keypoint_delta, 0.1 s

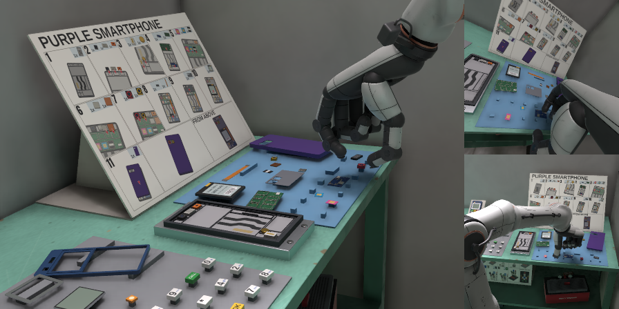R 181 286 838, -3 100 -6, -63 3 78, 27, tips 22 30 160, 24 95 156, 9 61 106, -14 57 94, -30 55 85. Base. Camera 1098, -2 30 95, 100 5 0

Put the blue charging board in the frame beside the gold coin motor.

R499501509491499506502498489t502511495i501497500m500500500r500500499l500501500 B500500500
